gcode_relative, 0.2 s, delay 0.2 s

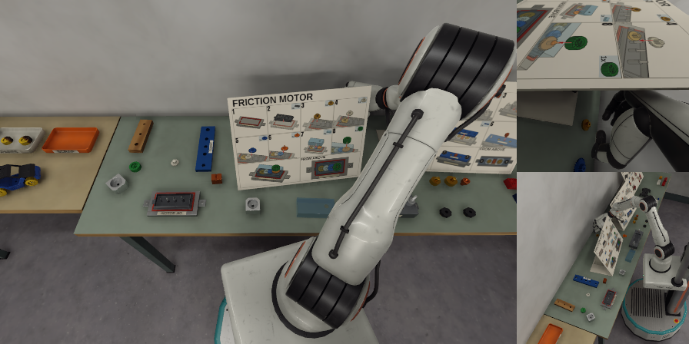R 596 -370 836, 42 -22 -88, 58 81 7, 13, tips 24 42 155, 25 91 156, 9 62 105, -14 57 94, -30 56 84. Camera 9 135 1523, 53 -15 -83, -28 -96 0

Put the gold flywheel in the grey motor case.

G91 G1 X1.5 Y5.1 Z-9.4 A-1.4 B-0.3 C3.1 S13.0
